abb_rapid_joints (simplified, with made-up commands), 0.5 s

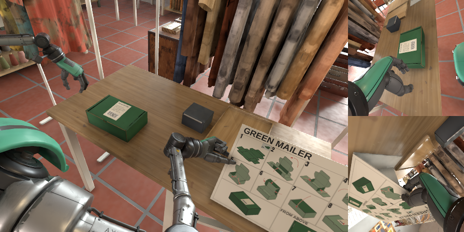R joints 37 68 -54 108 -4 -76 -15, 509 -485 149, 21 -97 -9, 83 22 -51, 0, tips 15 39 124, 23 52 125, 6 53 124, -10 42 56, -22 42 51. L joints 85 71 -85 107 97 -60 -24, 465 251 166, -8 12 -99, -55 82 15, 40, tips 15 -19 125, 24 -74 125, 6 -74 125, -10 -40 66, -21 -39 59. Torso joints 292. Base. Camera 24 -500 714, 66 35 -66, 52 -85 7
T_ROB_R: MoveAbsJ [36.8,68.4,-54.1,108.3,-3.7,-76.4,-14.7], v10, fine, tool0;
T_ROB_R: g_MoveTo 0.0;
T_ROB_R: Set_thumb [14.7,39.0,123.5];
T_ROB_R: Set_index [23.2,52.5,125.1];
T_ROB_R: Set_middle [6.3,52.6,124.4];
T_ROB_R: Set_ring [-9.8,42.0,56.1];
T_ROB_R: Set_little [-21.8,41.6,51.0];
T_ROB_L: MoveAbsJ [84.9,71.3,-85.3,107.1,96.8,-60.2,-23.6], v10, fine, tool0;
T_ROB_L: g_MoveTo 40.0;
T_ROB_L: Set_thumb [14.7,-19.3,124.5];
T_ROB_L: Set_index [23.7,-74.2,125.4];
T_ROB_L: Set_middle [6.5,-74.4,125.3];
T_ROB_L: Set_ring [-9.7,-40.4,66.2];
T_ROB_L: Set_little [-21.3,-39.3,59.4];
Set_torso [292.0];
Set_base [0.0,0.0,0.0];

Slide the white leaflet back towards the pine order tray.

T_ROB_R: MoveAbsJ [40.5,57.3,-58.3,110.9,-8.2,-89.1,-16.8], v200, fine, tool0;
T_ROB_R: Set_thumb [15.9,51.0,119.1];
T_ROB_R: Set_index [21.7,45.9,122.5];
T_ROB_R: Set_middle [5.6,48.4,121.5];
T_ROB_R: Set_ring [-9.9,41.8,56.3];
T_ROB_R: Set_little [-21.3,41.2,51.3];
T_ROB_L: g_MoveTo 40.5;
T_ROB_L: Set_thumb [14.9,-18.9,124.4];
T_ROB_L: Set_index [23.6,-74.1,125.3];
T_ROB_L: Set_middle [6.5,-74.6,125.7];
T_ROB_L: Set_ring [-9.7,-40.5,66.5];
T_ROB_L: Set_little [-20.8,-38.6,60.1];
Set_base [-0.1,0.0,0.0];
